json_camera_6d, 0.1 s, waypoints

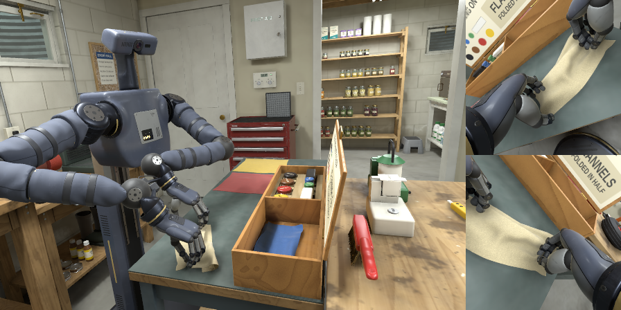R -115 268 757, 7 97 25, 100 -8 1, 0, tips 16 42 122, 22 55 125, 5 57 124, -12 52 122, -27 54 109. L -140 221 929, 7 97 24, -97 2 24, 59, tips 15 -14 124, 21 -86 125, 4 -89 124, -13 -81 122, -28 -82 109. Base. Camera 432, -7 -97 -25
{"right": {"position": [-0.115, 0.268, 0.757], "rotation": [-0.031, -0.250, 0.968, 0.997, -0.078, 0.012], "gripper": 0.000, "thumb": [0.016, 0.042, 0.122], "index": [0.022, 0.055, 0.125], "middle": [0.005, 0.057, 0.124], "ring": [-0.012, 0.052, 0.122], "little": [-0.027, 0.054, 0.109]}, "left": {"position": [-0.140, 0.221, 0.929], "rotation": [-0.225, 0.254, -0.941, -0.971, 0.015, 0.237], "gripper": 0.059, "thumb": [0.015, -0.014, 0.124], "index": [0.021, -0.086, 0.125], "middle": [0.004, -0.089, 0.124], "ring": [-0.013, -0.081, 0.122], "little": [-0.028, -0.082, 0.109]}, "base": [0.000, 0.000, 0.000]}

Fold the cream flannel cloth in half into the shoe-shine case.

{"right": {"position": [-0.115, 0.268, 0.757], "rotation": [-0.033, -0.245, 0.969, 0.997, -0.080, 0.014], "gripper": 0.000, "thumb": [0.019, 0.070, 0.108], "index": [0.020, 0.039, 0.118], "middle": [0.005, 0.048, 0.121], "ring": [-0.012, 0.051, 0.122], "little": [-0.027, 0.053, 0.109]}, "left": {"position": [-0.144, 0.221, 0.930], "rotation": [-0.224, 0.253, -0.941, -0.971, 0.028, 0.239], "gripper": 0.053, "thumb": [0.015, -0.014, 0.124], "index": [0.021, -0.080, 0.126], "middle": [0.004, -0.081, 0.125], "ring": [-0.013, -0.081, 0.122], "little": [-0.028, -0.083, 0.109]}, "base": [0.000, 0.000, 0.001]}
